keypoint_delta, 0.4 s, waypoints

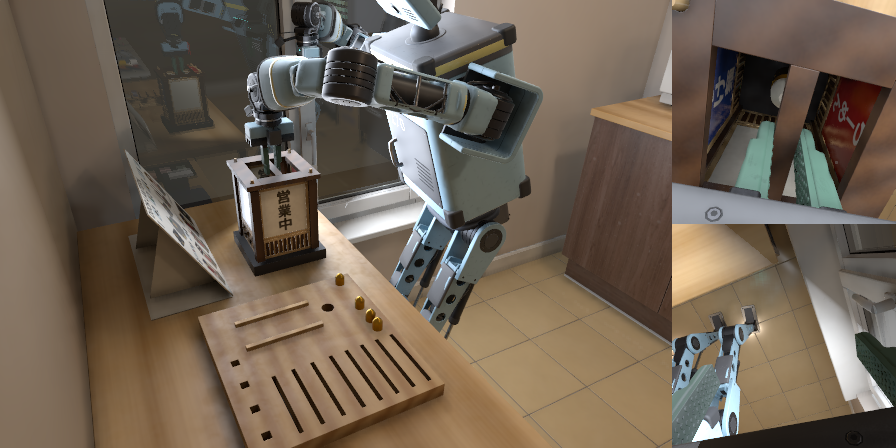R -92 411 1637, 0 100 0, -31 0 95, 110. L -169 515 1203, 0 100 -1, 91 1 42, 17. Base. Camera 757, -1 49 87, 100 1 0

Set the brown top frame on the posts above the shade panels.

R500500500 L500503500484499494516500508 B500500500
